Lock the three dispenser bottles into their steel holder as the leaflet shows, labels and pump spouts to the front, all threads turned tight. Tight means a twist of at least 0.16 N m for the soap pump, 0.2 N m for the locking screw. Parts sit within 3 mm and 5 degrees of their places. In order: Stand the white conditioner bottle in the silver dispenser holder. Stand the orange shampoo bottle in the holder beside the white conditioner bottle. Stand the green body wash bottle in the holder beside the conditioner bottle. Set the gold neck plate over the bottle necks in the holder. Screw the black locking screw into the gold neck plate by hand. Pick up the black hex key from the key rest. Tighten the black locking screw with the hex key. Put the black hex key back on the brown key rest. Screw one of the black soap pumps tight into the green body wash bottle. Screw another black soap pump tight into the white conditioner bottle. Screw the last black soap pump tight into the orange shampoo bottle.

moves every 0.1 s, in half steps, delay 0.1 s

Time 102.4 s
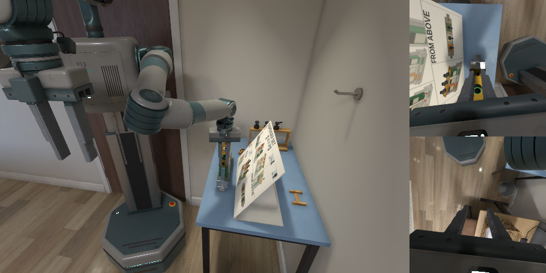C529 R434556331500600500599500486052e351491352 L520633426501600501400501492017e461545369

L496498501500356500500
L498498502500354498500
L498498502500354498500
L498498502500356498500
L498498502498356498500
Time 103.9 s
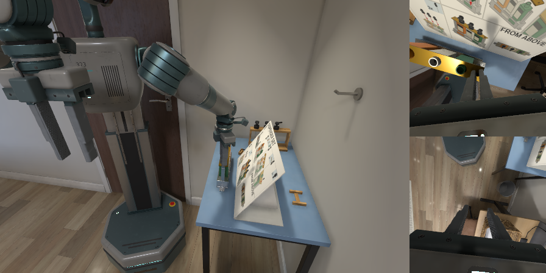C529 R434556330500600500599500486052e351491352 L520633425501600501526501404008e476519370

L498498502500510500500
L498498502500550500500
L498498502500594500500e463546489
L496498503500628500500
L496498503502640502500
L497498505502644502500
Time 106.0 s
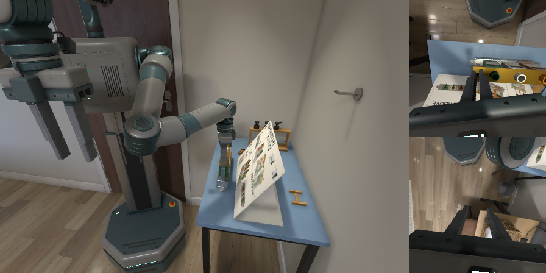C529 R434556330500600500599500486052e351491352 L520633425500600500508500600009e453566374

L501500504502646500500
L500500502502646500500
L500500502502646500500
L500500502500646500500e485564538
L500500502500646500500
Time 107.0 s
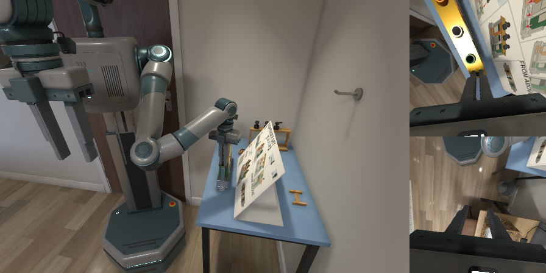C529 R434556330500600500599500486052e351491352 L520633426500600501585500447009e449594391

hold
hold
hold
L498500502500500500521
hold
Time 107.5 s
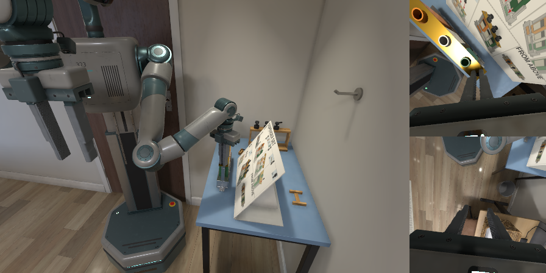C529 R434556330500600500599500486052e351491352 L520633426501600501571500429009e449598394

hold
hold
hold
L498494502e498488488
L498488502e500478482
L500470502500496500500e509454462
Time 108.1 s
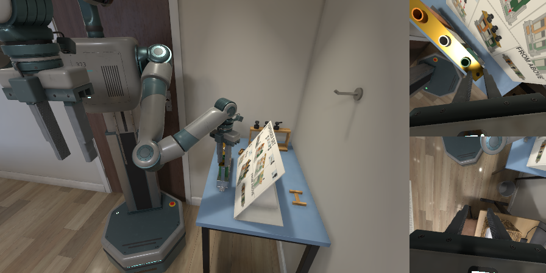C529 R434556330500600500599500486052e351492352 L520633426500600501571500429030e449598393

L500446500500488498500e514420440
L500414500500468498500e525372413
L498386500500442500500e536322397
L496368501500422500500e539284398
L495364503500412502500e535258411
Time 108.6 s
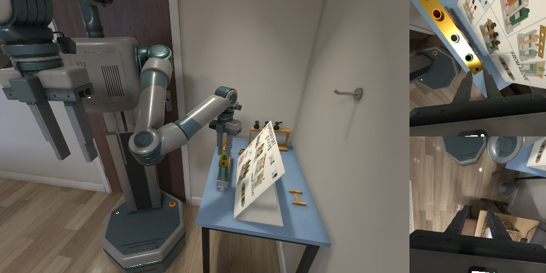C529 R434556330500600500599500486052e351491352 L521619425501600500584499445030e453580381

L495374503500418502500e522286438
L497392505500428502500e513338463
L497418505502446502500
L499442504502462500500
L498464502500478500500
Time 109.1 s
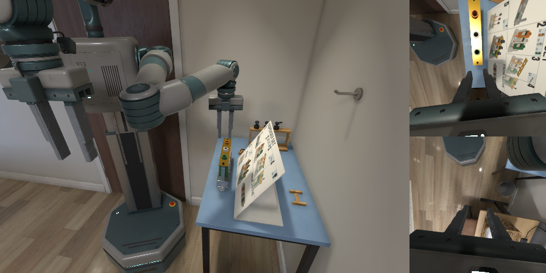C529 R434556331500600500599500486052e351491352 L520597426500600500600500493030e460541368

L498482502500488500500
hold
hold
hold
B500500501
B500500507
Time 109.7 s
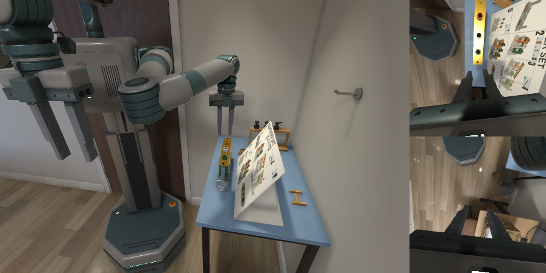C529 R434556331500600500599500486052e351491352 L520594426500600500600500501030e460537368

B500499519
B499499532
L500498502 B499498544
B499498554
B499498564
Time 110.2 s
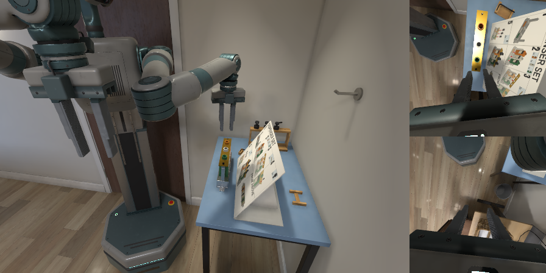C529 R446556335501600500600499495052e362491349 L524593437500600500600500509030e469537374

B498498571
B498497576
B498497579
B498497580
B498497579
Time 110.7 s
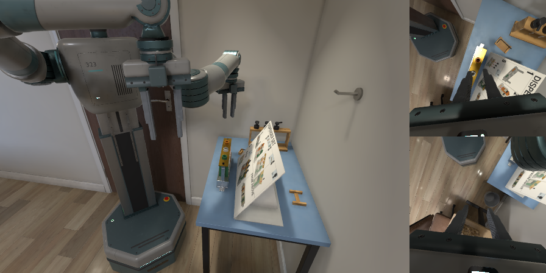C529 R480556355500600500598500521052e395491347 L529594473500600500594500534030e492537399

B499497575
B499498569
B499498561
B499498551
B499499540
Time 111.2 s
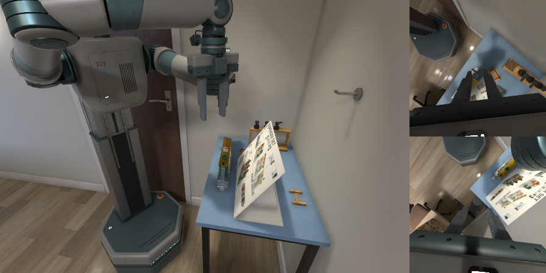C529 R508556384500600500589500545052e428491354 L525594511500600500582500557030e508537429

B499499528
B499499515
hold
hold
hold
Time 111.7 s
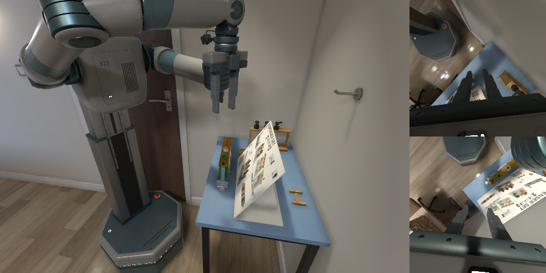C529 R515556395500600500585500553052e438491358 L520594523500600500576500564030e511537440

hold
hold
hold
hold
hold
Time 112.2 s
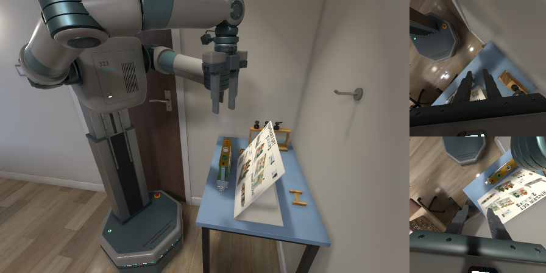C529 R515556395500600500585500553052e438491358 L521594523500600500577500564030e511537440

L505506496501498498496
L514516491501496498500
L530536482502494496500
L546556473501490494500
L567578461503486490500
L583594452504482488500
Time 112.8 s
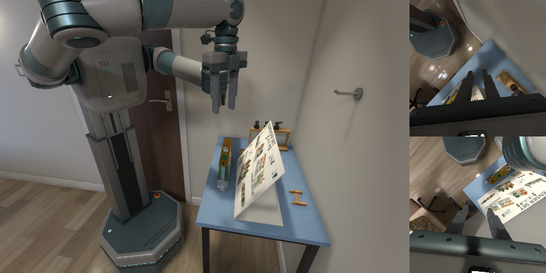C529 R515556395500600500585500553052e438491358 L525598520501600501575498567026e508541438

L591606445504480488500
L597610443502480488500
L597612443503478486500
L598612444501478485500
L597614443501480485500e471548495
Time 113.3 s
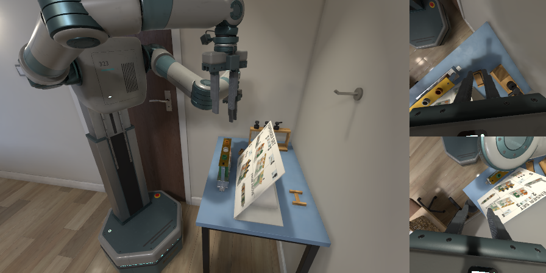C529 R515556395500600500585500553052e438491358 L543620510508600504565492576026e498554433

L597614443501480485500
L593608446501480485500
L586604451501482485500
L568592462500486487500
L548580474500490491500
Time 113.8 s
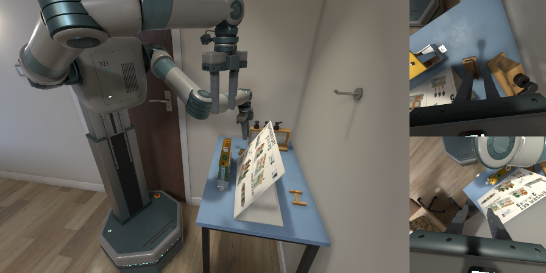C529 R515556395500600500585500553052e438491358 L563643499515599508552485584026e494564434

L528560486
L513540493
L504522497
L498508499499500497500
hold
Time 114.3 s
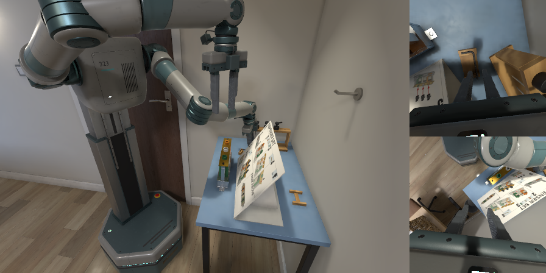C529 R515556395500600500585500553052e438491358 L570656495518598509548484586026e494571436

hold
hold
L499504502
L499512502
L499526502e502510508
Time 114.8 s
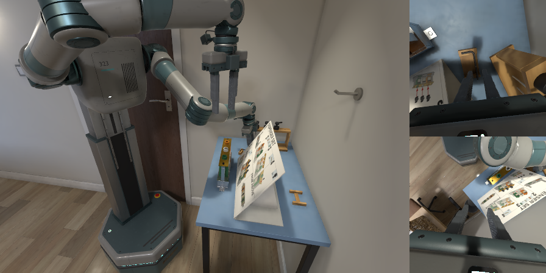C529 R515556395500600500585500553052e438491358 L570656495519598508548483586026e493571436

L499536502
L499536502
L497528501
hold
L497504501
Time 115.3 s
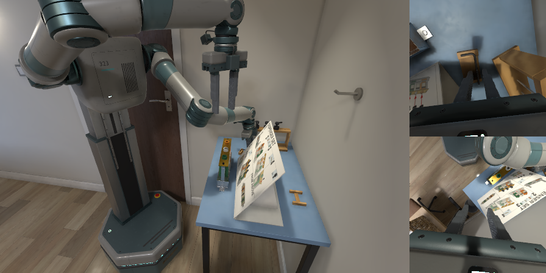C529 R515556395500600500585500553052e438491358 L570663496519598508548483586026e494574438

hold
L497498501500500500474
hold
hold
hold
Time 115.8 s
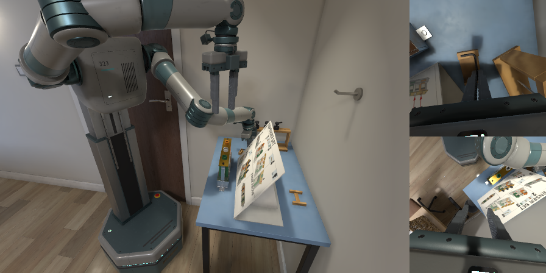C529 R515556395500600500585500553052e438491358 L570664496519598508548483586004e493574438

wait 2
R497498501500500500474 L498486499
L498472499500496500500
R496500503 L492446493494482503500
R499504506504498497500 L483424489486464509500
R506514522512492495500 L473406479476438514500e543404484
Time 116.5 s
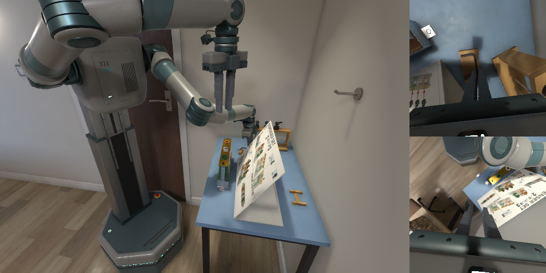C529 R515556395500600500585500553026e438491358 L570659495518598508543485589004e494572437

R518530542524484490500 L463398471470416522500
R533550570536474483500 L459394466469402529500
R544568594550464475500 L456394463470398534500
R555582614557460467500 L456394463475396539500
R560588625559458462500 L456392463479396543500
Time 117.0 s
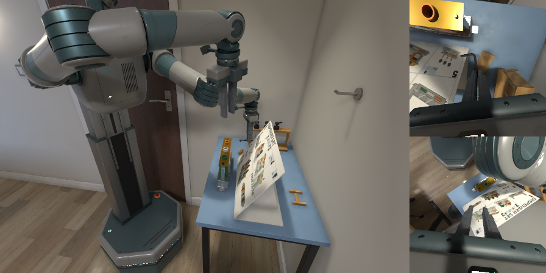C529 R521565407508597522575479563026e439502355 L563638489502600494485506599004e503551435

R562586634559460459500 L456392463483396548500
R562582638554464459500 L455394465487398550500
R561578640550470459500e524656536 L459400466492406548500e533416523
R560574641545474458500e526650553 L464410469494418545500
R557568638541478458500 L470426475497436539500
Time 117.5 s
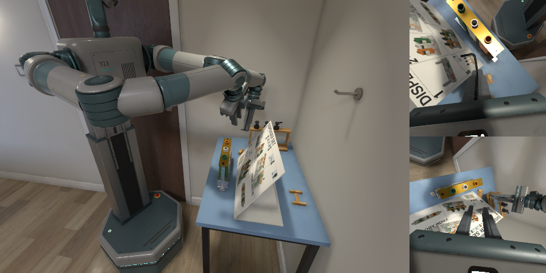C529 R534583434520577560546438564026e443533355 L555618482481596477423500564004e510532438

R552564631537480461500 L475442480499452531500
R546554613532484465500 L482462488500468521500
R536546592527488471500 L488478493501482512500
R526532566519494478500
R515520544512496486500
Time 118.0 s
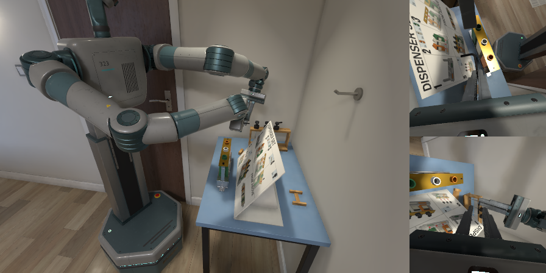C529 R544595458526554580521416550026e447559369 L551609479472591470409485539004e512523441

R507510524
R501502510503500495500
hold
hold
hold
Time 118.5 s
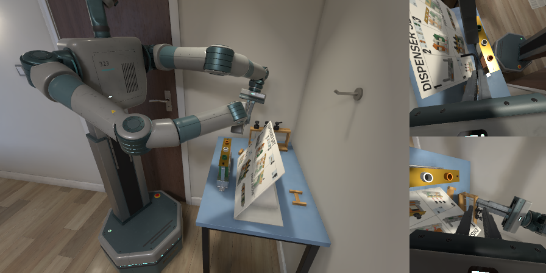C529 R546597462528550582516413547026e448565374 L551609478472591470409485539004e513523441

hold
R497500505
R501504512
R504512522
R508518532500498500500
R509522539
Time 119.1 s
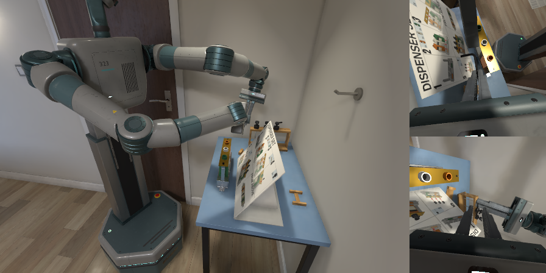C529 R547598464528550582516413547026e448565375 L551609478472591470409485539004e513523441

R510522540
R506518535
R504514522498500499500
R500506513
hold
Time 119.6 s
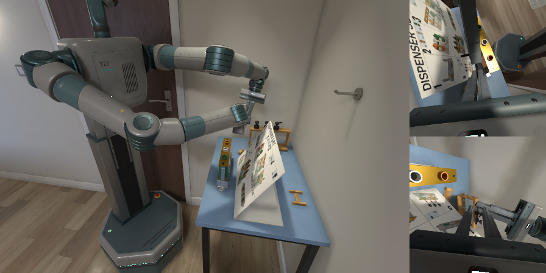C529 R549603471527550582516413547026e451567382 L551609478472591470409485539004e513523441

hold
hold
R497498501500500500474
hold
hold
hold
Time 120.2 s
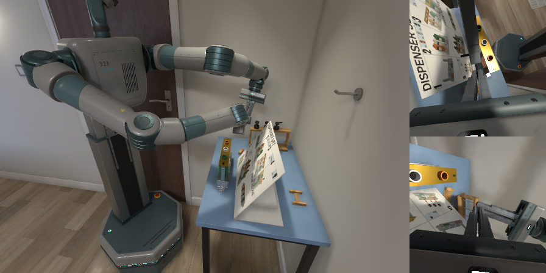C529 R549603472527550582515414548005e451567383 L551609478472591470409485539004e512523441

hold
hold
L497496501500500500521
hold
hold
hold
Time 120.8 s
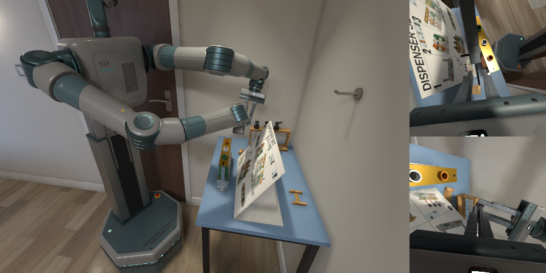C529 R549603472527550582516414548005e451567383 L551608479472591470409485539025e513523441

L497494501
L499486502
L505470507
L512450516e513452518
R490498493494498499500 L515442519e516438525
R482500479485496499500 L512448516e514442524
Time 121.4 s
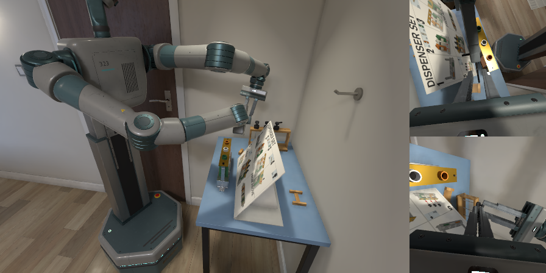C529 R549603472527550582515414548005e452567383 L553604480472591470409485539025e513520442

R466502454469492499500 L510460515501500498500
R448506424450486500500 L516466513504500497500
R430508394431478501500 L528458520507500492500
R416510368414470504500 L545444531510500490500
R406508354406464506500e512350461 L565424544516500483500
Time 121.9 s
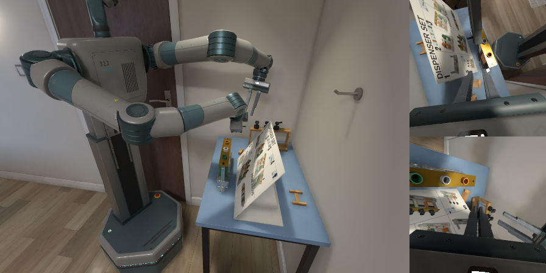C529 R541605459522572566510431572005e451556374 L557595483474592472409486539025e515511445

R404506350405462512500 L581406557519500481500
R410502360412462516500 L593394564523500478500
R421498380422466517500 L598388567523500478500e519460537
R439500410440472515500 L597388564523500478500e521462541
R459508441457480513500 L594392562523500478500e520462543
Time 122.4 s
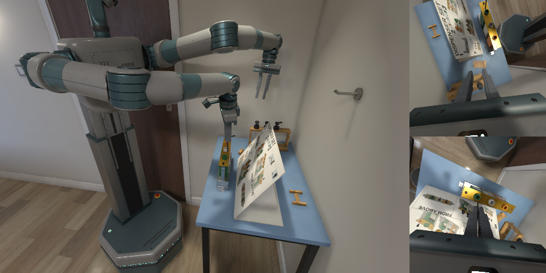C529 R524606431505599516490485598005e453530369 L575576495486598485408493537025e518504451

R474514468475488509500 L583402556520500479500
R487514486 L572416548518500483500
R494510494495498502500 L553434537515500485500
L537452524
R496502500 L519470515506500494500
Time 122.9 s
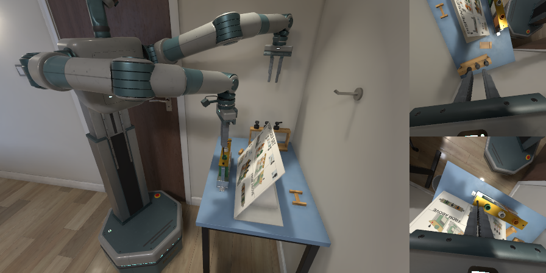C529 R520609426500600500483500599005e455525372 L591558506498600499407499537025e521497459

hold
hold
hold
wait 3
R497500501
R498504499
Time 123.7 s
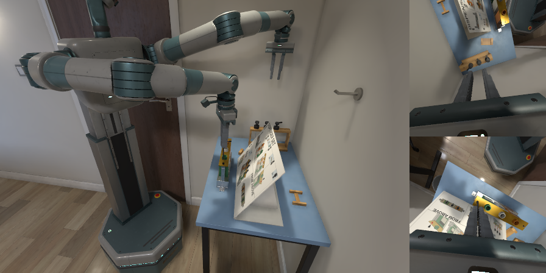C529 R520609426500600500483500599005e455525373 L593556507500600500407500537025e522496460

R498508499
R498510499
R500512500
R500512500
R500512500
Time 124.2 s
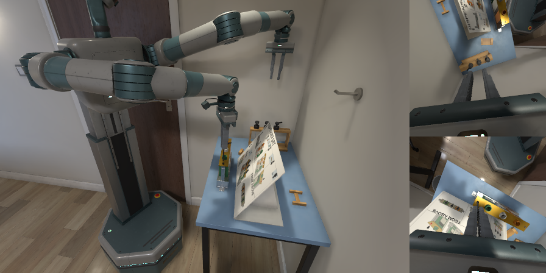C529 R520611425500600500483500599005e455526373 L593556507500600500407500537025e522496460

R497510501
R497510501
R496510500
R496510500
R496508500
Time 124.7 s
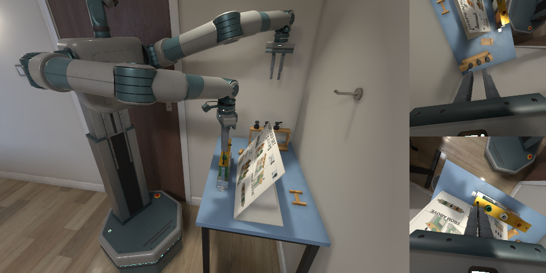C529 R521614426500600500483500599005e455528373 L593556507500600500407500537025e522496460

R497508501
R498510499
L498498499
R497498501
hold
